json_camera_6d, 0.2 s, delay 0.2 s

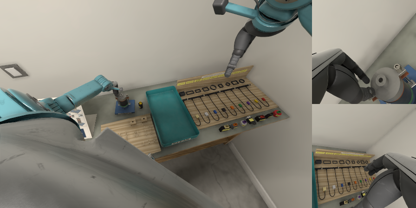R 225 -122 351, 0 61 79, 55 -67 51, 96, tips 15 -12 123, 21 106 124, 4 106 125. L -272 -72 845, 0 61 79, 10 79 -61, 4, tips 15 -33 124, 16 -59 125, 7 -44 74. Base. Camera 782, 0 -61 -79
{"right": {"position": [0.225, -0.122, 0.351], "rotation": [-0.837, -0.435, 0.332, 0.547, -0.665, 0.508], "gripper": 0.096, "thumb": [0.015, -0.012, 0.123], "index": [0.021, 0.106, 0.124], "middle": [0.004, 0.106, 0.125]}, "left": {"position": [-0.272, -0.072, 0.845], "rotation": [0.995, -0.080, 0.056, 0.098, 0.788, -0.607], "gripper": 0.004, "thumb": [0.015, -0.033, 0.124], "index": [0.016, -0.059, 0.125], "middle": [0.007, -0.044, 0.074]}, "base": [0.000, 0.000, 0.000]}

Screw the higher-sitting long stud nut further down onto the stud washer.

{"right": {"position": [0.225, -0.122, 0.351], "rotation": [-0.837, -0.435, 0.332, 0.547, -0.665, 0.508], "gripper": 0.096, "thumb": [0.015, -0.012, 0.123], "index": [0.021, 0.106, 0.124], "middle": [0.004, 0.106, 0.125]}, "left": {"position": [-0.284, -0.069, 0.843], "rotation": [0.995, -0.079, 0.056, 0.097, 0.789, -0.606], "gripper": 0.003, "thumb": [0.015, -0.033, 0.124], "index": [0.016, -0.060, 0.125], "middle": [0.007, -0.044, 0.074]}, "base": [0.000, 0.000, 0.000]}
